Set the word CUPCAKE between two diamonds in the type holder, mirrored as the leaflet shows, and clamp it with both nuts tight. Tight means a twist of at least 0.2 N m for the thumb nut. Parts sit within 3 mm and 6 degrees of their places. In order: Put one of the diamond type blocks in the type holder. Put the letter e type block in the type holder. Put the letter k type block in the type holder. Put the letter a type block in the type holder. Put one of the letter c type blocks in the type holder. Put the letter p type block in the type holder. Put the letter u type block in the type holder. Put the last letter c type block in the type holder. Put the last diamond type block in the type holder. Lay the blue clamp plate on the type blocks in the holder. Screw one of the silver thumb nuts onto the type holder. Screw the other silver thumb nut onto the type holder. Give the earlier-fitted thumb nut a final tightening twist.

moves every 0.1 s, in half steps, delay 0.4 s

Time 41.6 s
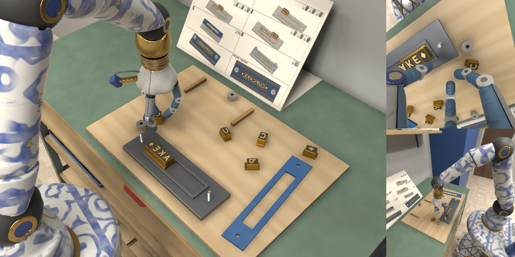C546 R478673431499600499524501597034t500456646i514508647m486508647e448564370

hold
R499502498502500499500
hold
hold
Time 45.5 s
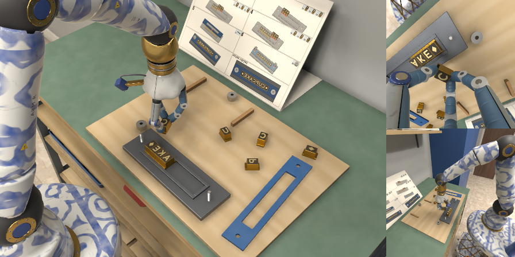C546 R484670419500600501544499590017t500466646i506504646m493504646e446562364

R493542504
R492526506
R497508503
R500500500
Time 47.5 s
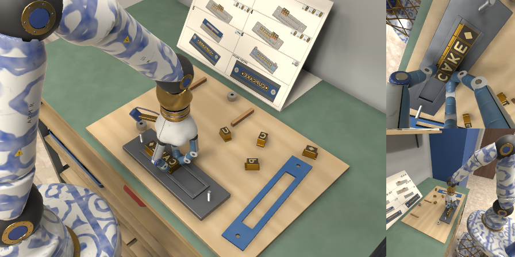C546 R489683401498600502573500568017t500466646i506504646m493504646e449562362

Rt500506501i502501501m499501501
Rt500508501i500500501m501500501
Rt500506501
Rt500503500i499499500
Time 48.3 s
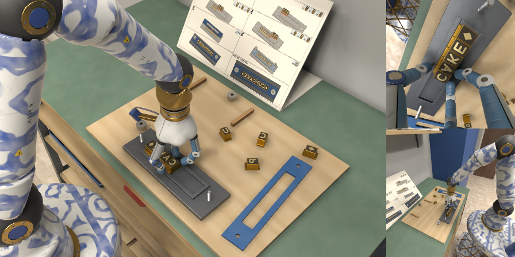C546 R489683402498600502573500568035t500456647i514508647m486508647e449562362

R500448500500498500500
R504450499500490500500
R513470500500478500500
R531484500500450500500
R547490500502424499500
R554496499502406496500
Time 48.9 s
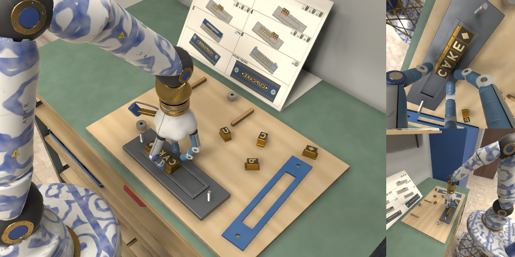C546 R489677402498600502573500568033t500457647i513508647m487508647e446560359

R557500500502398496500
R558500498500396497500
R561500499500396497500
R561500499503396497500
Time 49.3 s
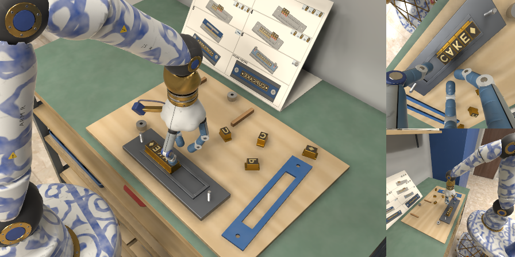C546 R494673401498600502546500589033t500457647i513508647m487508647e447561358

R560500500503396497500
R558500498502396496500
R557502500502396496500
R556508498500400497500
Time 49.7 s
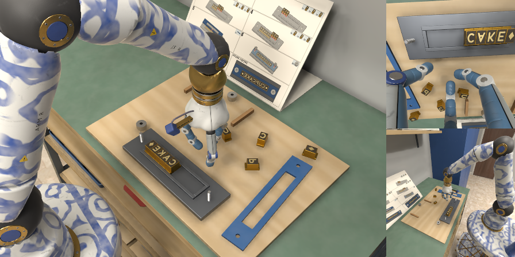C546 R507673401498600500474499596033t500457647i513508647m487508647e456564358

R551518499500410497500
R536534499500436497500
R520544499502464499500
R507532499502484499500
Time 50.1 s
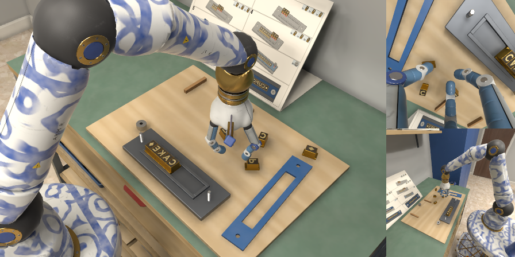C546 R519673401499600501414499552033t500457647i513508647m487508647e466569356

hold
hold
hold
hold
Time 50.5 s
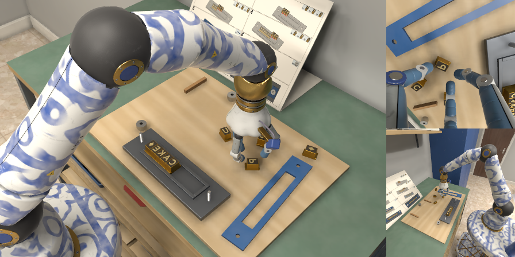C546 R527679401499600500400499506033t500457647i513508647m487508647e475575355

R500500500
R503502500
R507508499
R507518499
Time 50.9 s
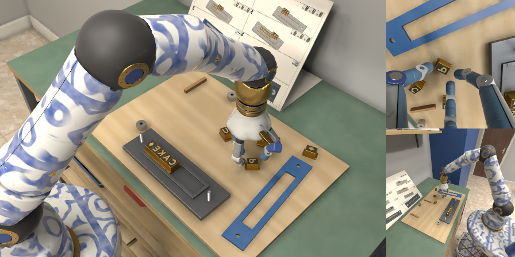C546 R527681401500600500400500504033t500457647i513508647m487508647e476575355

R503528500
R500526500
hold
hold
hold
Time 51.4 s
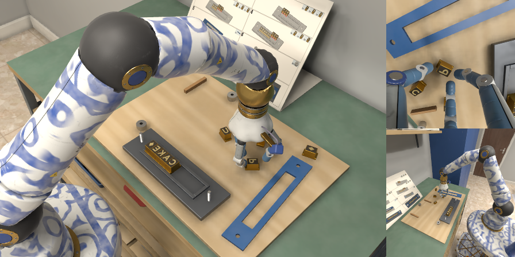C546 R528682400500600500400500504033t500457647i513508647m487508647e477576355

Rt500509500i494496500m506496500
hold
Rm505497500
Ri497498499m505498499
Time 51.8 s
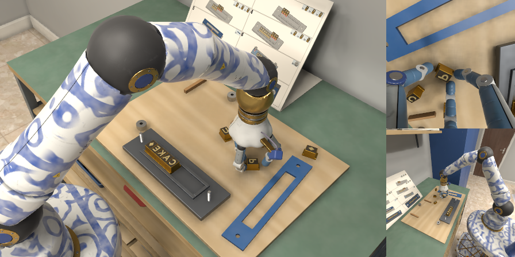C546 R528686400500600500400500504033t500457647i513508647m487508647e478578356

Rt500502500i496498499m505497498
Rt500504500i495497499m506496498
Rt500505500i495497498m505496498
Rt500506499i497498498m504496497
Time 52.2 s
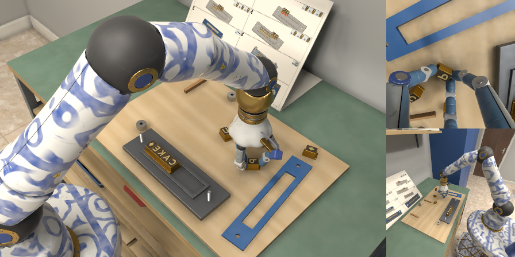C546 R528686400500600500400500504020t500465647i508505647m492505647e478578356

Rt500507498i499499499m503496496
Rt500507497m501496497
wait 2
R500470500
R500440500
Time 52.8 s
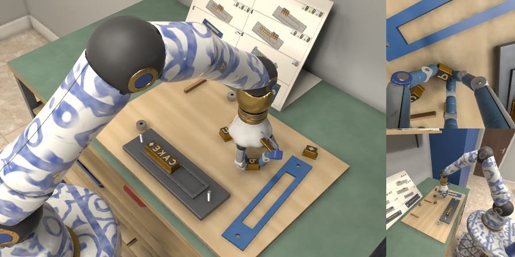C546 R529686400500600500400500504017t500466647i507505647m494504647e478578356

R494432499500508500500
R487444497498522501500
R475460495498550501500
R461474493498576501500
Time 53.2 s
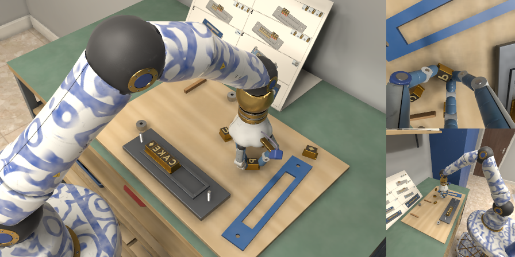C546 R529684401500600500400500504018t500467646i507505647m493505646e478577356

R451488494498594501500
R448496494498602501500
R447498492498604501500
R447498492500604500500
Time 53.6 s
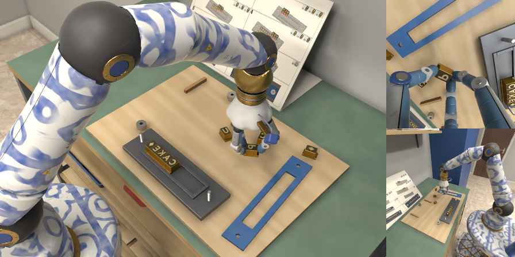C546 R526672400500600500402500522018t500467646i507505647m493505646e471571355

R447500492498606501500
R448500491500606503500
R448498491500606503500
R448498491498604501500
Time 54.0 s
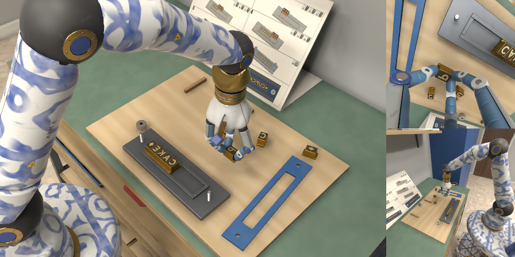C546 R515671399500600500441500580018t500467646i507505647m493505646e460566356

R450502492498600501500
R454510494498590501500
R468520496498564501500
R482530500500536500500
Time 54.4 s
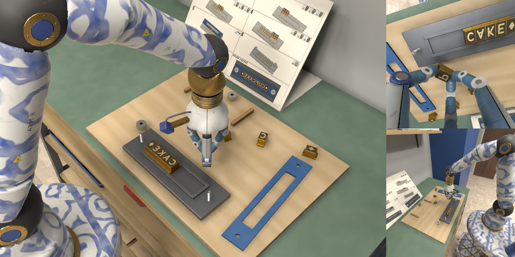C546 R504671397500600501513499599018t500467646i507505647m493505646e451562357

R488538505500516500500
R488540507
R494526505
hold
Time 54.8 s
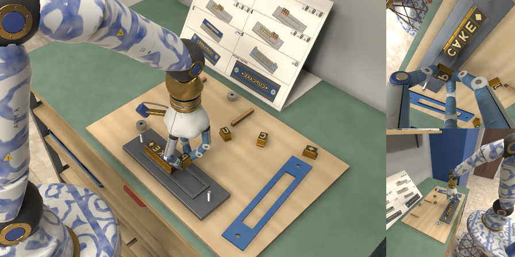C546 R495673396501600500569500573018t500467646i507505647m493505646e445560356

hold
hold
R496500501504498499500
R494502502507496499500
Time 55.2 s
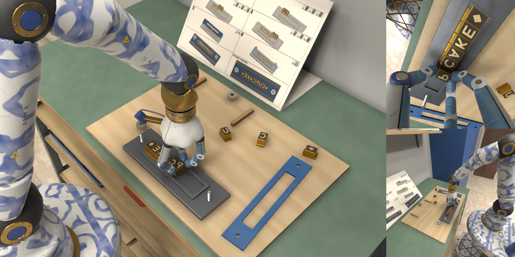C546 R493680397501600500574500567018t500467646i507505647m493505646e448561360

R496504501507496499500
R498506501
R498506501
R498506501
